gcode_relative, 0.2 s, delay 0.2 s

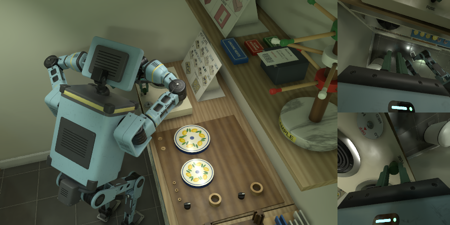R 482 -1 100, 0 1 -100, -52 85 0, 26. L 404 192 116, 25 -24 -94, -68 -73 1, 14. Base. Camera -698 -1025 1420, 58 42 -70, 54 -84 -6

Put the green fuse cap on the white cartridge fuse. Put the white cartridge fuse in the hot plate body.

T1 G91 G1 X-0.4 Y0.2 Z-1.6 A0.0 B0.0 C-15.6 S0.0
